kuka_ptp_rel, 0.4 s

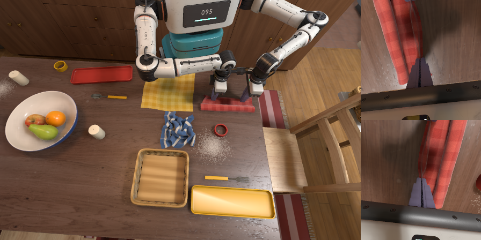R joints 85 12 -89 100 85 -91 14, 391 11 13, 0 0 -100, 96 -29 0, 2. L joints 90 40 -94 107 89 -86 -40, 437 158 13, 0 0 -100, -96 29 0, 2. Torso joints 233. Base. Camera 815 -285 754, -41 12 -90, 24 97 2

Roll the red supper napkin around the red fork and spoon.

R: PTP_REL {A1 0.00, A2 0.20, A3 0.05, A4 -0.33, A5 0.00, A6 0.00, A7 -0.53}
R: GRIP(2.8)
L: PTP_REL {A1 -0.04, A2 -0.36, A3 0.07, A4 -0.74, A5 0.03, A6 -0.03, A7 -0.38}
L: GRIP(3.2)
